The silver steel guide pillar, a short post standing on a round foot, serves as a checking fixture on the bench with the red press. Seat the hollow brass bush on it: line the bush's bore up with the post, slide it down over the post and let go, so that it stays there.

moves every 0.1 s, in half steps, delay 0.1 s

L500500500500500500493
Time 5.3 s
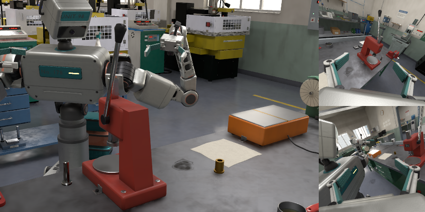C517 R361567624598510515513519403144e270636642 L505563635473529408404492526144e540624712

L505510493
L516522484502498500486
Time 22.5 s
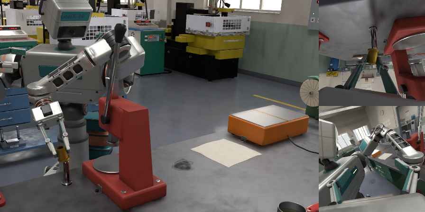C517 R361567624598510515513519403144e271636641 L419628537545558432589476539032e458547604

L504510500
L504506502
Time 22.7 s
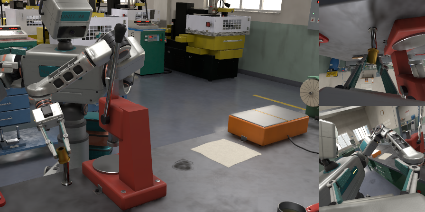C517 R361567624598510515513519403144e271636641 L419629537545558432589476539032e458548603

L506504503
L507500505498498502500e512506497
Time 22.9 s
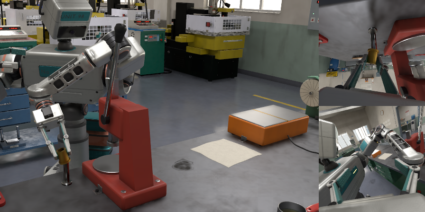C517 R361567624598510515513519403144e271636641 L420630537545558432589477539032e459548603

L509500505497494506500e512506497
L507500505491488513500
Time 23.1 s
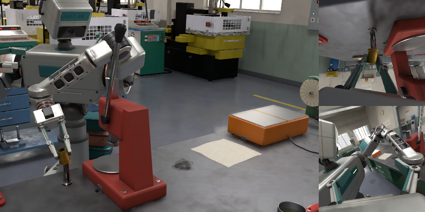C517 R361567624598510515513519403144e271636641 L420630537545557431589477539032e460548603

L507500505488482519500
L507500505484480522500
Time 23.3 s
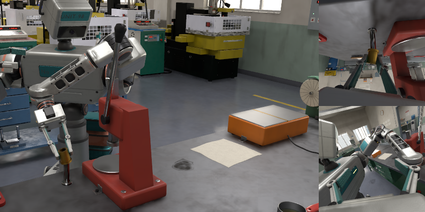C517 R361567624598510515513519403144e271636641 L421630538545558432589482543032e461549603

L509500505484480522500
L508502503486482520500
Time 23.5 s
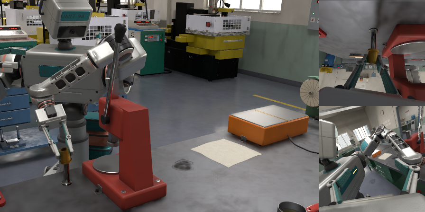C517 R361567624598510515513519403144e271636641 L421630538545558432587488547032e461549602

L506504503490486517500
L504504502493490511500
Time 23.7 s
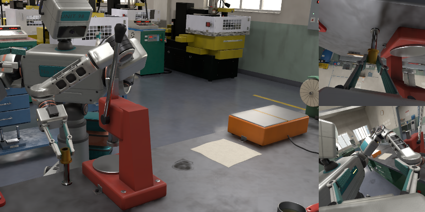C517 R361567624598510515513519403144e271636642 L422630538545557431584497553032e463550602

L502506502
L500508500
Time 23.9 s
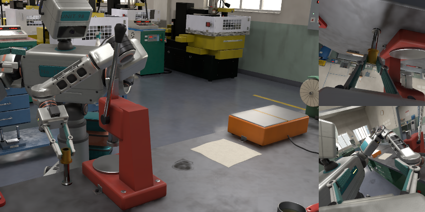C517 R361567624598510515513519403144e271636642 L422630538545557431583501556032e463550602

L498510500502500500500
L496510498502502498500
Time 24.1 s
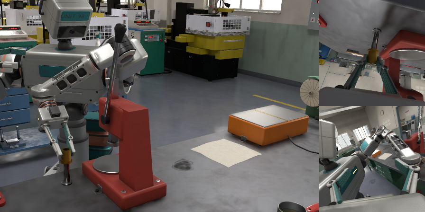C517 R361567624598510515513519403144e271636642 L422631539545557432583502556032e463551602

L496510498502502498500
L498508498
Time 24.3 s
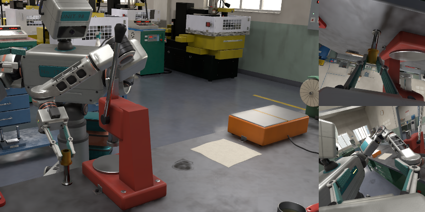C517 R361567624598510515513519403144e271636641 L422632538545557432583501556032e463551601

hold
hold
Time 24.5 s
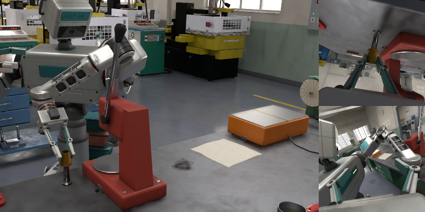C517 R361567624598510515513519403144e271636641 L422633538546557432583500556032e462552601

hold
L498506500
L498516500
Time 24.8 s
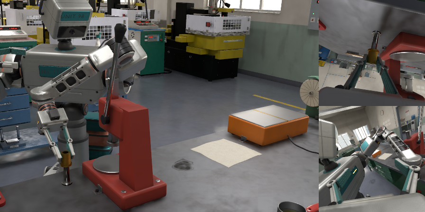C517 R361567624598510515513519403144e271636641 L422633538545557432583500556032e462552601

L498528500
L500538500
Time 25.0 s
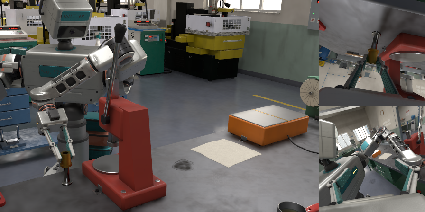C517 R361567624598510515513519403144e271636641 L422634538546557432583500556032e462552601

L500546502
L500550502
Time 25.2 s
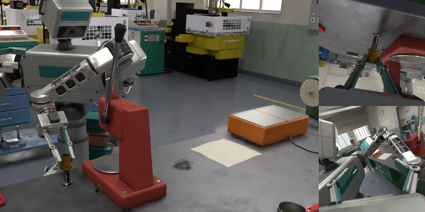C517 R361567624598510515513519403144e271636641 L422637538546557432583500556033e461554600

L500548500
L500544500e495534487
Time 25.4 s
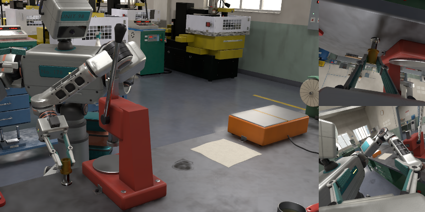C517 R361567624598510515513519403144e271636641 L422641538545557432583500555032e460556599

L500536500
L500532502
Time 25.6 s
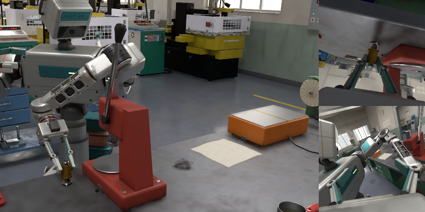C517 R361567624598510515513519403144e271636641 L422645538546557432583500556032e459559598

L500520500
L500514502
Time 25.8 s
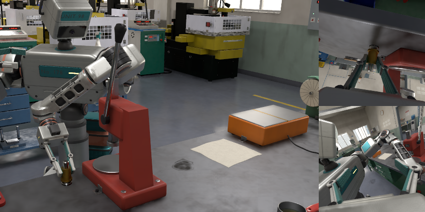C517 R361567624598510515513519403144e271636642 L422648538545557432583500555032e459561597

hold
hold
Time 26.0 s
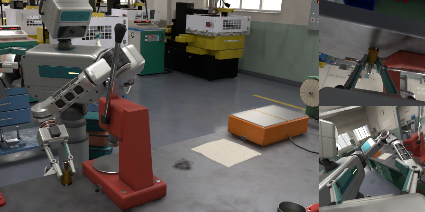C517 R361567624598510515513519403144e271636642 L422649538545557432583500556032e459562597

L500502500
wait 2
L500500500
